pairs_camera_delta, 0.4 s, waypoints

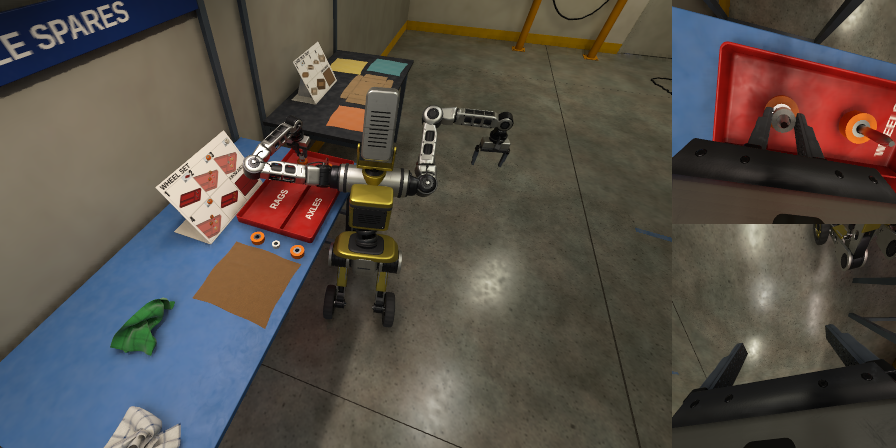R 697 -283 1430, 0 68 74, -99 -10 9, 110. L -175 -358 1592, 9 48 87, 93 27 -25, 31. Base. Camera 1005, 0 -68 -74

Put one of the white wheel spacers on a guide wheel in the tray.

L: position x=+0 y=+7 z=+8 grip=-6 | base forward=+0 left=+0 turn_left=+0.0
